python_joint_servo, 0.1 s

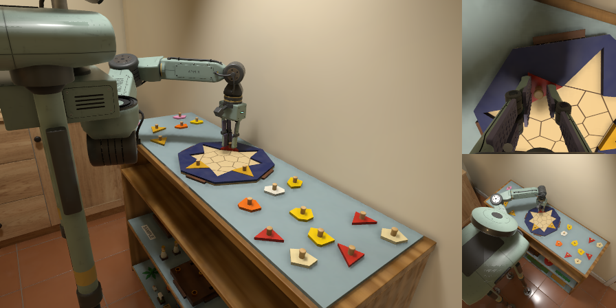R joints -73 108 82 112 -110 -91 -57, 652 108 44, -1 0 -100, 28 -96 0, 22. Torso joints 598. Base. Camera 71 -745 457, 52 75 -41, 84 -55 5
arm.servo_j([-1.276, 1.892, 1.427, 1.957, -1.923, -1.584, -0.988])
arm.gripper.move(0.022)
torso.move(0.598)
base.move(0.000, 0.000, 0.000)

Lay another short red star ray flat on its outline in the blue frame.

arm.servo_j([-1.275, 1.904, 1.401, 1.943, -1.944, -1.606, -0.984])
